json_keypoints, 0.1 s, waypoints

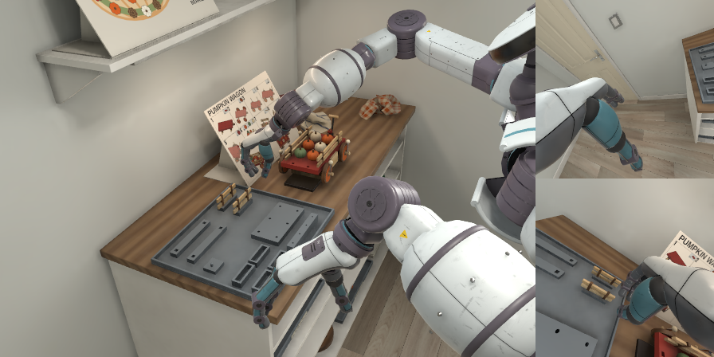R 816 -29 122, 0 0 -100, 100 1 0, 18, tips 21 39 153, 33 78 154, 9 77 154. L 378 538 268, 1 0 -100, -83 -56 -1, 119, tips 21 14 152, 30 -130 154, 6 -130 154. Base. Camera 120 1052 897, 44 -72 -53, -87 -49 -6
{"right": {"points": [815.6, -28.8, 241.8, 796.4, -29.1, 121.8, 834.8, -28.6, 121.8], "thumb": [21.4, 38.7, 153.2], "index": [33.5, 77.6, 154.5], "middle": [9.5, 77.5, 154.1]}, "left": {"points": [377.8, 538.1, 388.4, 320.9, 499.3, 268.0, 436.0, 577.3, 268.8], "thumb": [21.5, 13.7, 151.9], "index": [29.9, -129.6, 153.6], "middle": [5.8, -130.1, 154.5]}, "base": [0.0, 0.0, 0.000]}

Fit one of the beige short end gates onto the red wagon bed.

{"right": {"points": [841.8, 30.3, 215.6, 822.3, 29.9, 95.5, 861.5, 30.7, 95.6], "thumb": [21.4, 38.6, 153.9], "index": [33.3, 78.1, 154.2], "middle": [9.5, 77.6, 154.0]}, "left": {"points": [378.5, 537.4, 389.7, 321.8, 498.5, 269.3, 436.8, 576.5, 270.1]}, "base": [0.0, 0.0, 0.001]}
